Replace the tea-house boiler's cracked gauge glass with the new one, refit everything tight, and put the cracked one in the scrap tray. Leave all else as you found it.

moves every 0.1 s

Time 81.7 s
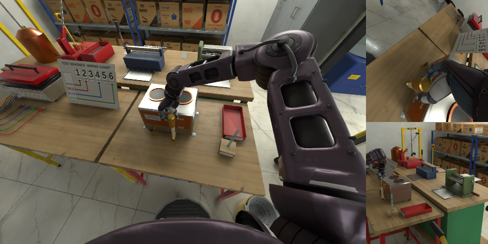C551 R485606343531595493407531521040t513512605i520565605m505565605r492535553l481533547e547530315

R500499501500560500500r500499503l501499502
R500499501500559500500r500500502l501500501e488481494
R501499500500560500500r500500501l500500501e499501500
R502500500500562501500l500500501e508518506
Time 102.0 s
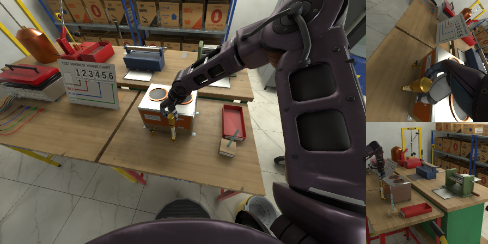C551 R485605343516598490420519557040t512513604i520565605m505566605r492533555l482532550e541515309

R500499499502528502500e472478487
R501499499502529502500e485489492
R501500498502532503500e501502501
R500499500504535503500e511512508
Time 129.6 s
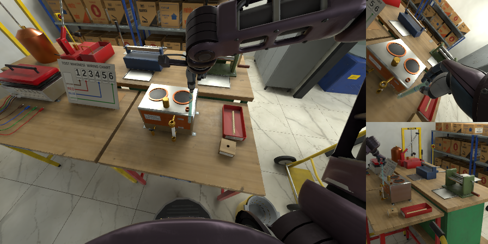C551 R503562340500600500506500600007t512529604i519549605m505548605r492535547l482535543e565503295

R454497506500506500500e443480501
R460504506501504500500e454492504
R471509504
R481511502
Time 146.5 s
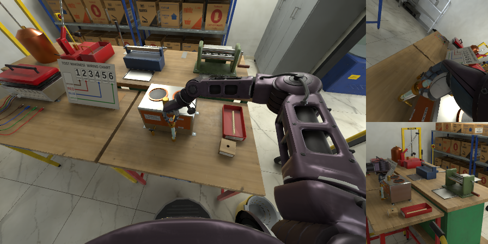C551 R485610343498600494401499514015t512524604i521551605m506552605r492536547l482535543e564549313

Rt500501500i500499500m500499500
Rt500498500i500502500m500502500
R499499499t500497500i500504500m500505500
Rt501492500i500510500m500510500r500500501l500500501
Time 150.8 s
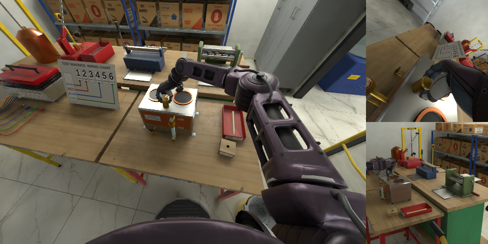C551 R477604368500600500402500522026t513521604i520560605m505559605r492534552l483533548e544551318

Ri499492498m500493498r500500498
R499497499r500500498l500500498
R499493499r500500498l500500498
R500485498
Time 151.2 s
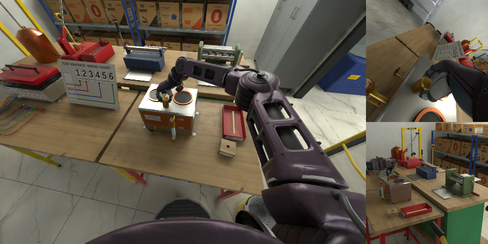C551 R477603368500600500402500522026t513521604i520559605m505559605r492534550l482533546e545551318

R500478496500499500500r500500498l500500498
R502476489500495500500
R505480480500490500500
R509487470500484500500t501514496r499501499l500501499
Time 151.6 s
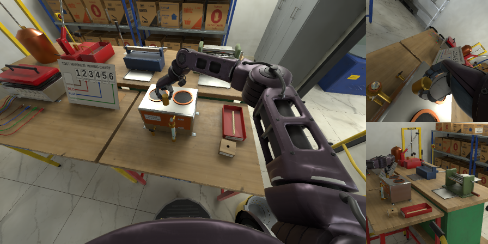C551 R478595365500600500401500515026t513521604i520559605m505559605r492534548l482533544e548547317

R511493463500480500500e524496495
R512497460500478500500e523498495
R512498460500479500500e521499495
R510501466499482500500r500501499l500501499
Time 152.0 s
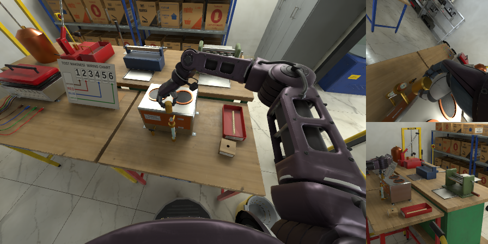C551 R483592350500600501401500487026t513521604i520559605m505559605r491535548l482534543e558545315

R506504474499486500500
R503505484499492500500
R501505492
R499503498500499499500
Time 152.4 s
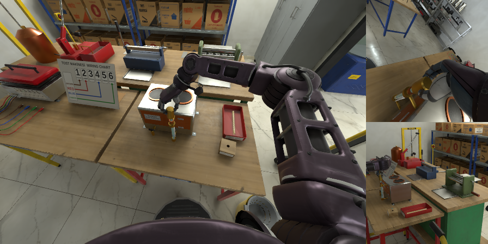C551 R485594343500600500403500474026t513521604i520559605m505559605r491536547l482535542e561546314

hold
hold
R499499498
hold
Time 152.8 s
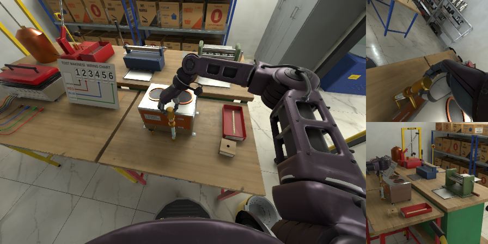C551 R485595343500600500403500474026t513521604i520559605m505559605r491536547l482535542e561546314

hold
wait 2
R499499499500500501500
R500500498499500502500
R500502498
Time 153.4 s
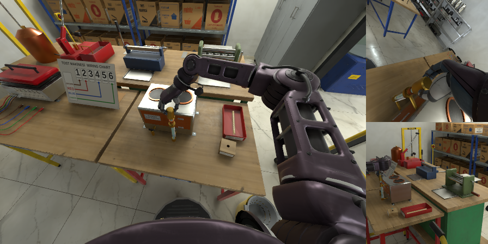C551 R485595343499600499403498474026t513521604i520559605m505559605r491536547l482535542e561547314

R500503499
R499504499
R499504499
R499505499
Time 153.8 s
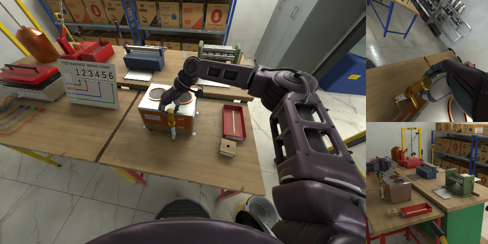C551 R485597343498600499403498474026t513521604i520559605m505559605r491536547l482535542e561548314

R499505499
R499505499
R499505498
R499506499
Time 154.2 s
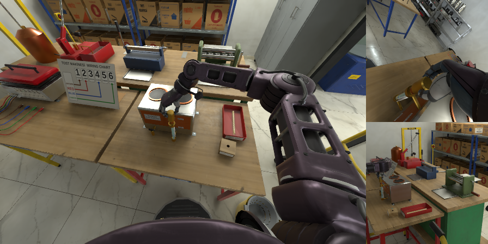C551 R485599343498600499403498474026t513521604i520559605m505559605r491536547l482535542e561550314

R499506499
R499505499
R499505499
R499505499
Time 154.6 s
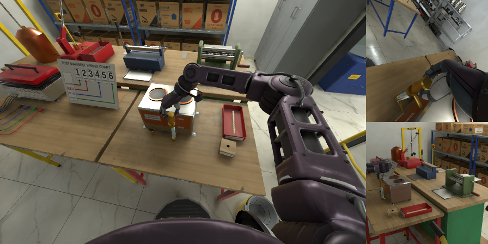C551 R485601343498600499403498474026t513521604i520559605m505559605r491536547l482535542e561551314

R499505499
R499505498
R499505498
R499505499
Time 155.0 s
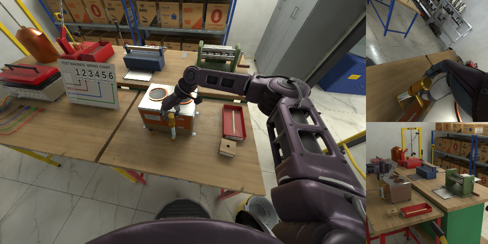C551 R485604343499600499403498474026t513521604i520559605m505559605r491536547l482535542e561553314

R499504499
hold
R499499499
R499499499
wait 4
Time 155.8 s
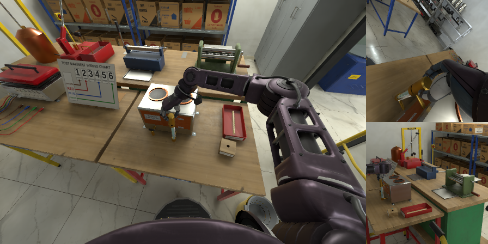C551 R485605343499600499403498474026t512521604i520559605m505559605r491536547l482535542e561553314

R499500498500511500500
R499500498501524500500
R499500498501534500500
R499500499500539500500e508464495
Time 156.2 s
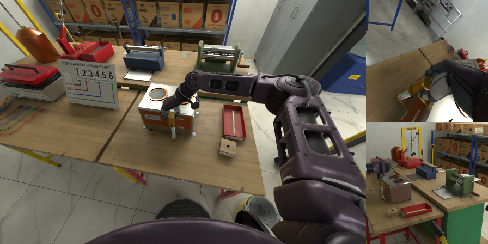C551 R485605343499600501400499502026t512521604i520559605m505559605r491536547l482535542e565550313

R499500499500539500500
R499500498500536500500e491459497
R499500498499534501500
R499500498499533501500
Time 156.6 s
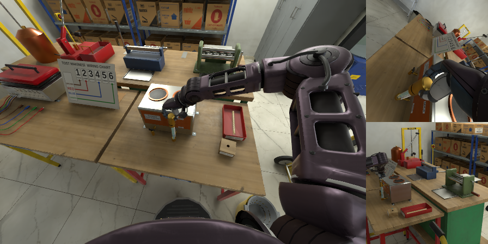C551 R485605343499600501414499550026t511521604i520559605m505559605r491536547l482535542e564535312

R498500498500540500500
R498500499500551500500e482510508
R498500499501560500500
R497500499500563500500e448490509
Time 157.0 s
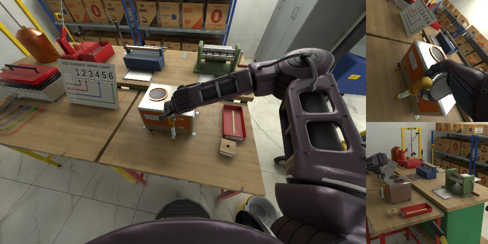C551 R485605343499600501462499593026t511521604i520560605m505560605r491536547l482535542e557537314

R497501499500565500500e428467502
R498500499500564499500t503512498i499493499e421459493
R498500499501547498500t502506499i500497499m500497499e440473491
R498500499501521499500t501500500i500501500m500501500e469486493
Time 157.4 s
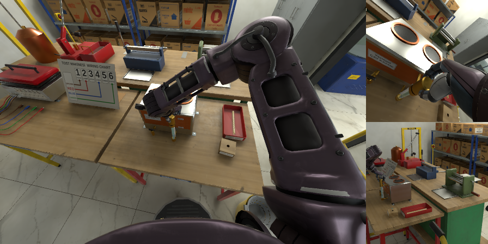C551 R485605343500600502537499593026t511521604i520559605m505560605r491536547l482535542e531525314

R500500500498489500500t500498500i500503500m500502500
R500500500494462501500t501496500i500504500m500504500e537503503
R500500500492446500500t500496500i500504500m500504500e560519506
R501500500492442499500t500497500i500502500
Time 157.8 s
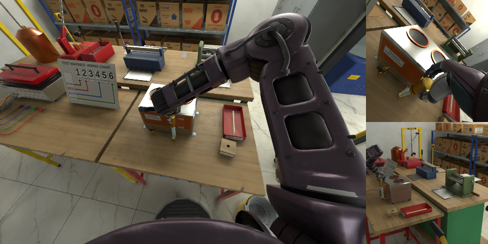C551 R484605343500600496503504600034t511517604i520563605m505564605r491536547l482535542e542526314

R501499501493444498500t501497500i500501500r500500502l500499503
R498498500493447497500t502497500i500501500r500499503
R497499500494449496500r500498506l501498505
R496499500495452496500l500499502
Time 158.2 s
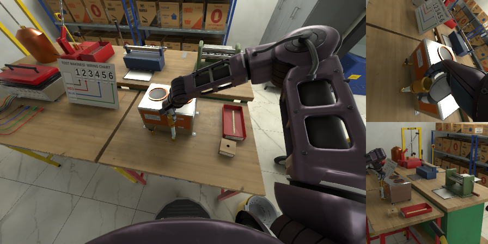C551 R485605343511599490435515574039t512514604i520565605m505565605r491535550l482534546e554529313

R497499500496453496500r500500503e508525505
R497499499497450494500r500500502l500500501
R498500498498444493500r500500502
R498500497499441492500
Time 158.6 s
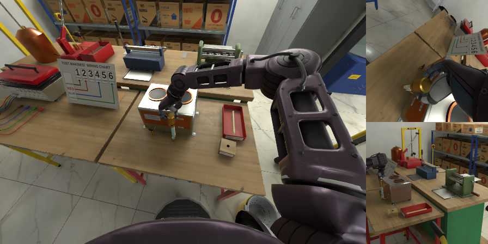C551 R484605343524597498404524514039t512513604i520565605m505565605r492534554l482533548e554539315

R498500496501441492500l501500501e475516507
R498500495502440494500r500500501l500500501e474509505
R500500496501440497500l500500501e475502503
R501500497500441499500l500500501e476491500
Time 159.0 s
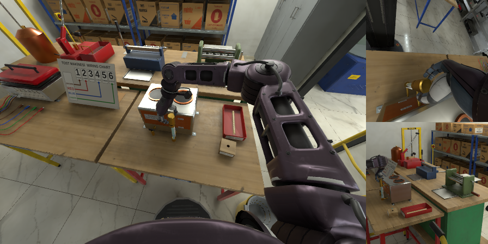C551 R485605342526595517421531447039t512513604i520565605m505565605r492534555l482533549e545544317

R502499498500441500500t500502500i500498500m500498500l501500501e472481499
R502499498500441500500t500508500i500492500m500491500e471477497
R502499498500441500500t501505500i500498500m500498500e472479496
R501499499500457500500t500505500i500496500m500495500
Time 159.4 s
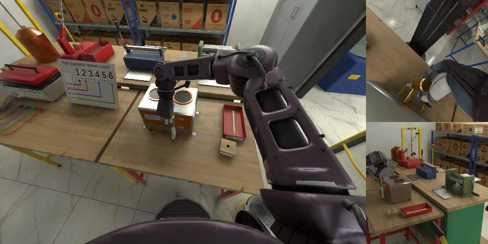C551 R485605342502595531494531405031t513517604i520560605m505561605r492534556l482533550e534536317

R500500499500479499500t499501500i499500500m500499500
Rt499507499i499496500m500496499r500500499
R499500499t500513497i499494499m500494498r500500497l500500498
Rt501515497i499493499m500493498
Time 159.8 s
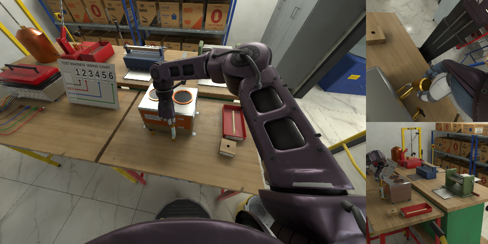C551 R485605342497595530512530406030t513518604i520560605m505560605r492534555l482533549e532536316

R499500499501508500500t501515497i500492499m500492498
R497500499501530501500r500500498l501500498e506494499
R496499500501551501500r500500498
R496500500500561500500r500500498l501500498e518497500
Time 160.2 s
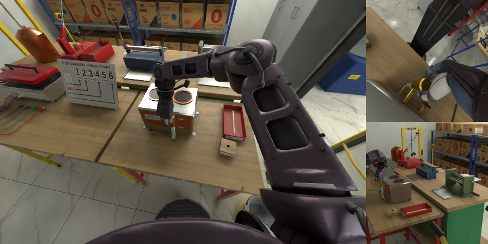C551 R485605342504595531487531406029t513518604i521559605m505559605r492534552l482533547e534534316

R496500501500564500500e526504501
R497500501500563501500i498493498r500500498l500500498e528503500
R497500502500563501500t501513497i498494498m500494498r500500498e525499498
R498500502500563500500t502515496r500500498e520494497
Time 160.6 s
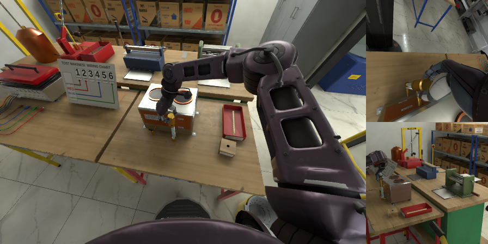C551 R484605343526595516419530450029t513518604i520559605m505559605r492534550l483533545e544535316

R498499502500564500500r500501498l500501499
R499499502500564500500m500493498
R499499502500564500500l500501499
R499499502500561500500
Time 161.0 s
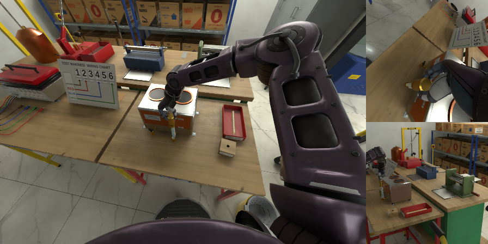C551 R484605343529595490410530531029t513518604i520559605m505559605r492534548l482534544e545525313

R500499501500560500500t502510498i499496499m500496499r500501499l500501499e477471489
R501499501500559500500t502512498i499495500m500495499e488489495
R501499501500560500500t503515497i499494499m500494498e499505502
R501500500500562500500m500493498r499501499e505521509
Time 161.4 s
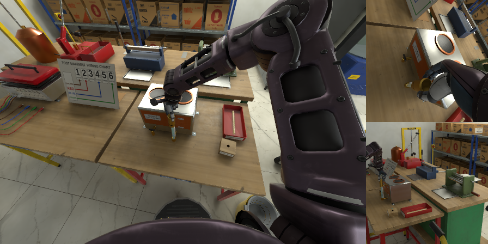C551 R485605344508595471472530591029t513518604i520559605m505559605r492535547l482535543e540519311

R501500500500564500500e505530512
R502500499499564500500
R502500498499564500500
R501500497499564500500e477501500
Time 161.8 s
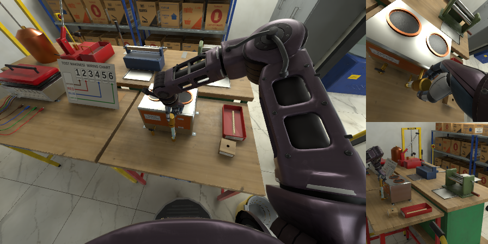C551 R485605344485595473543531585029t513517604i520559605m505559605r491536547l482535542e538527314

R500500497499562500500t502513497i500495499m500495498e473495497
R499499498499540500500t501505499i500498499m500498499
R498499499500511499500t500499500i500501500m500501500
R498500501499478500500t501496500i499503500m500502500
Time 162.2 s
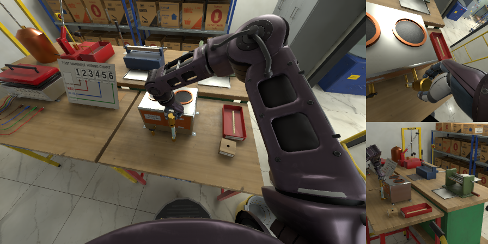C551 R485605343472595489586530541030t512517604i520560605m505560605r491536547l482535542e532525314

R498500501499453500500t501495500i499504500m500504500
R497500501499441500500t501495500i500505500m500506500r500500501l500499501
R496499500500437499500t500498500m501505500r500498505l500498505
R496499499500437499500m501502500r500499504l500499503e529515504
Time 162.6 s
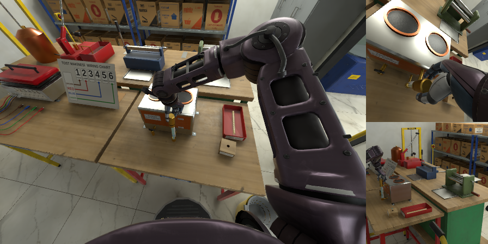C551 R485605344488595472536531588041t513512604i520565605m505566605r491535548l482534544e539526314

R497500498500438500500r500499506l501498503e530523505
R497500498500437500500l501499503
R497500498501436500500r500499504
R497500498501437500500r500500502
